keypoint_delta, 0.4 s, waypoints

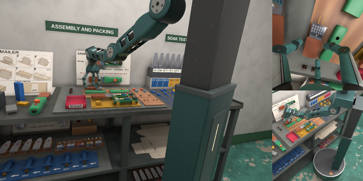R -287 296 1128, 0 100 0, 15 0 -99, 72, tips 0 -56 152, 24 14 153, -42 24 153. Base. Camera 357, 2 27 96, 100 -8 0

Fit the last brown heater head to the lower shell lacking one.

R499524500500499499500499499t500500500i500500500m500500500 B500500500
